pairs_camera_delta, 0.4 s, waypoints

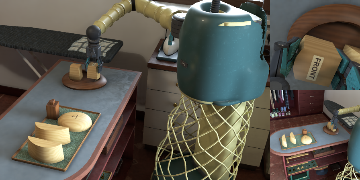R -251 -131 2249, -5 87 49, -97 -16 19, 66. Base. Camera 1917, 5 -87 -50

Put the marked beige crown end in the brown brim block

position x=-1 y=+18 z=+10 rotation rx=-0.1 ry=-0.3 rz=+0.6 grip=-10 | base forward=+0 left=+0 turn_left=+0.0
